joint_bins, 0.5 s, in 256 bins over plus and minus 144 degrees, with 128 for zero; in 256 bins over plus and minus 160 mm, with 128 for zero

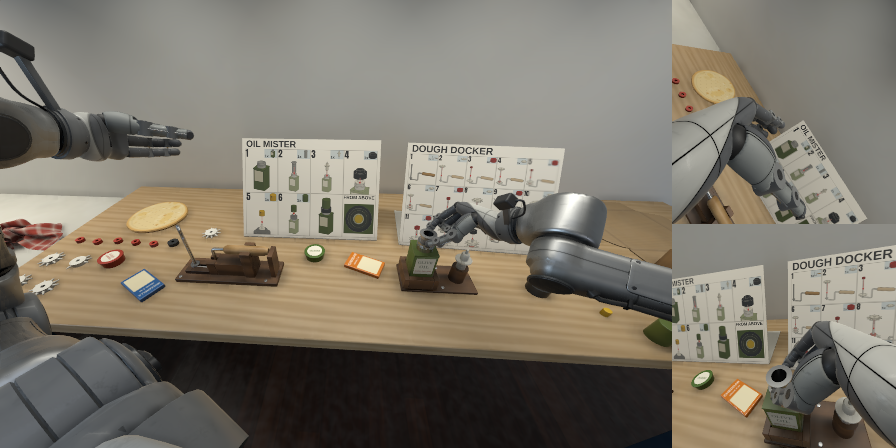R joints 79 49 -76 116 56 -35 94, 606 86 143, -23 64 -73, 93 36 3, 13, tips 15 31 134, 17 72 135, 7 49 68, -11 47 61. L joints -11 65 79 126 -108 96 -67, 377 546 357, 91 -32 -25, -24 -92 32, 104, tips 9 10 133, 25 -112 135, 6 -113 135, -11 -113 131. Torso joints 639. Base. Camera 128 47 493, 69 42 -59, 52 -86 0

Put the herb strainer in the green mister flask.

128 128 128 128 128 128 128 44 128 122 129 128 133 129 128 128 128 128 128 128 128 128 128 128 128 128 128 255 128 128 128 128 128 128 128 128 128 128 128 128 128 128 128 128
